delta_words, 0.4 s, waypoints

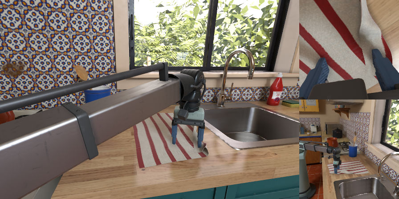R 136 278 464, 2 100 0, 97 -2 -26, 76. Camera 292, 0 26 97, 100 -2 0

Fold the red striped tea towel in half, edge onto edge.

R right 17 down 2 near 5 tipaway 0 open 18
